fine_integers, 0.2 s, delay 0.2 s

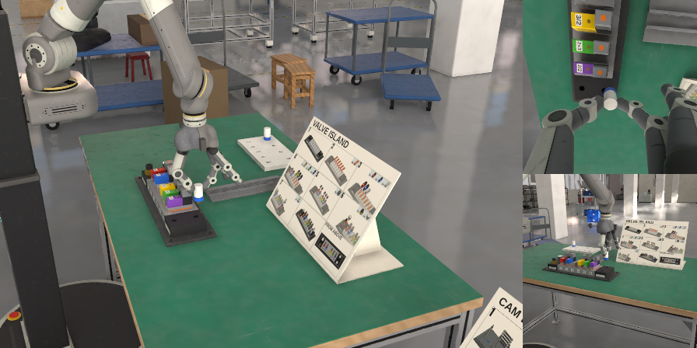R 324 -443 132, 0 0 -100, 100 -6 0, 18, tips 0 -21 175, 30 95 177, 0 20 178, -30 108 170. Base. Camera -180 -1741 809, 43 80 -42, 88 -47 0
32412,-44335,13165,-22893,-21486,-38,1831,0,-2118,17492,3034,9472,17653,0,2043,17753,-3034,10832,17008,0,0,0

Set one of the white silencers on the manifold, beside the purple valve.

25623,-44816,12059,-22900,-21459,32,378,0,-311,16727,3034,9433,17670,0,-664,16554,-3034,10900,16969,-2,0,2
